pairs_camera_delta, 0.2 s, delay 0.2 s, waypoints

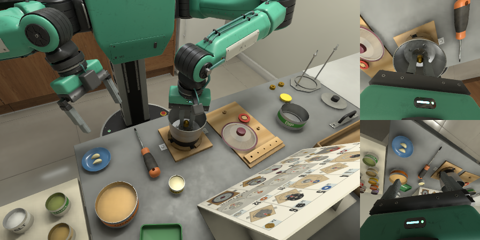R -201 -19 515, 28 76 59, 44 -65 63, 110. L 20 5 622, -6 67 74, -100 -8 -1, 18. Base. Camera 550, 6 -67 -74

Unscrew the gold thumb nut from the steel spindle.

R: position x=+0 y=+0 z=+0 rotation rx=-0.3 ry=-0.1 rz=-0.1 | L: position x=+0 y=+0 z=+0 rotation rx=+1.8 ry=-19.7 rz=-21.7 grip=-18 | base forward=+0 left=+0 turn_left=+0.0
